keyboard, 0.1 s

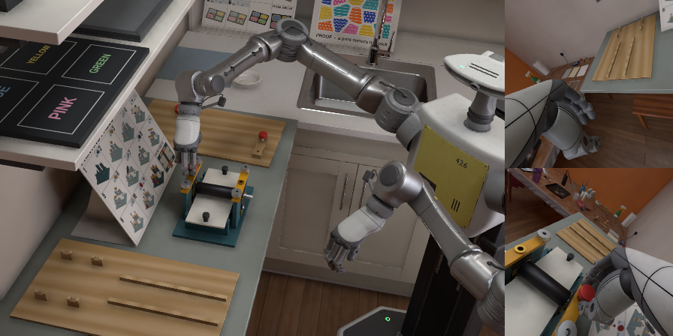R -109 1083 1436, 1 100 2, -11 2 -99, 22, tips 16 33 133, 26 72 135, 7 70 134, -11 44 67. L 273 1051 1063, 0 100 1, 84 0 54, 30, tips 15 -28 134, 25 -74 135, 7 -73 135, -11 -74 131. Base. Camera 1235, 4 60 80, 100 -6 0

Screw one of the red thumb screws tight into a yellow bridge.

R> e9 x15 ring 0 0 -2 L> x1
